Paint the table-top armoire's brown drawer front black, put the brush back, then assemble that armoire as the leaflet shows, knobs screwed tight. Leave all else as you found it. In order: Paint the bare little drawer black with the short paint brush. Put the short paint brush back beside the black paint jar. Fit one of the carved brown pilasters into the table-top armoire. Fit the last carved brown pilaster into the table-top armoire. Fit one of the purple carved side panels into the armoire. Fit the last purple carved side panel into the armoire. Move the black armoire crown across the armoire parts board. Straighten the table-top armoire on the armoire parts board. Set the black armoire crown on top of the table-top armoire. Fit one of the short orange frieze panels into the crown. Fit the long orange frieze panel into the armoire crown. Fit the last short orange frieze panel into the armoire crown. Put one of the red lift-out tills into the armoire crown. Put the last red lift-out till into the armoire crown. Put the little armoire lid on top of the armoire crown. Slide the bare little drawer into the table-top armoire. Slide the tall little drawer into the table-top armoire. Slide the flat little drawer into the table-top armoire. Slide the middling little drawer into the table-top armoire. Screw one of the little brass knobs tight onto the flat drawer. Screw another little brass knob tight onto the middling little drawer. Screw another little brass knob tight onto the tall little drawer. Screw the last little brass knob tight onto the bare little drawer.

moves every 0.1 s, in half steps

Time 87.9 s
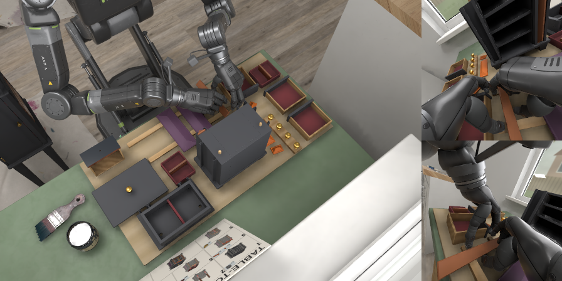C565 R506770412549583525587457475032t515515624i515579626m507544574r490540566l479539559e385757404 L513771417488599490426498567078t515499624i524407626m507407625r491460566l479461559e510762507

L490496493496510505500
Rt502498500 L492494491493508510500
L494494495489506514500
L494492495488502516500
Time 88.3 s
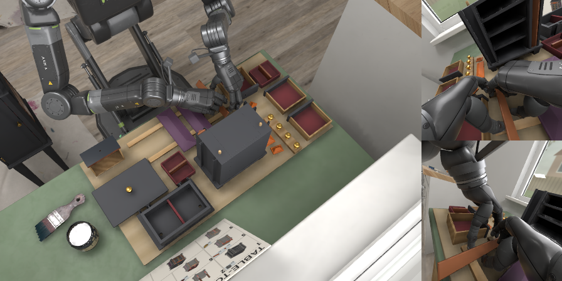C565 R506770412549583525587457475032t515515624i515579626m507544574r490540566l479539559e385757404 L512770415481597486430497571078t514499624i524407626m507407625r491460566l479461559e510763507

L492490497488500513500
L491490496489500512500
L491492496493500510500
L490494493
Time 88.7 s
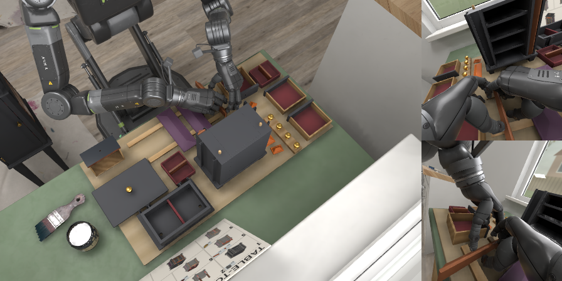C565 R506770412549583525587457475032t515514624i515579626m507544574r490540566l479539559e385757404 L510768414473594479430496572078t514499624i524407626m507407625r491460566l479461559e508764509

L489494492
L487496490
L487498490
R499500502 L489500494
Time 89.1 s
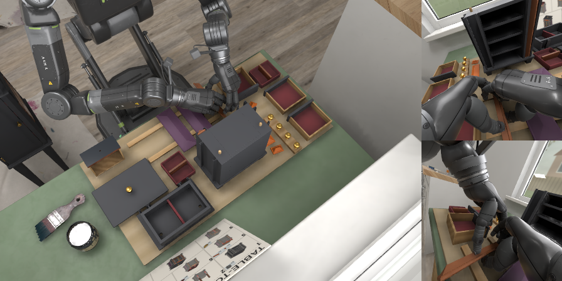C565 R506770412549583525587457475032t515514624i515579626m507544574r490540566l479539559e385757404 L507768412472594479430495572078t514500624i524407626m507407625r491460566l479461559e507764506

R496500499 L491500496t501500500
R489498494 L495496496502500497500
R484496491 L498488499502500494500
R482494487 L504476505503500492500
